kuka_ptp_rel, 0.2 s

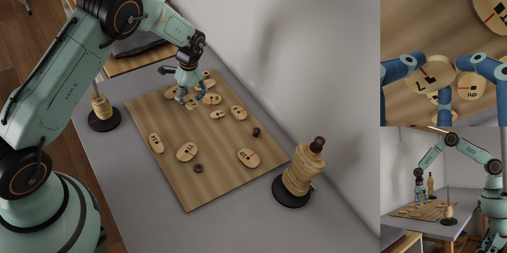R joints -7 46 87 -2 41 -3, 561 71 82, 1 -1 -100, 98 19 1, 43, tips 0 -32 147, 21 13 145, -26 17 147. Torso joints 311. Base. Camera 3 -503 961, 43 43 -80, 73 -68 2

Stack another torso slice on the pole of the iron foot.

PTP_REL {A1 -1.70, A2 -5.71, A3 3.74, A4 -0.11, A5 2.12, A6 1.32}
GRIP(27.8)
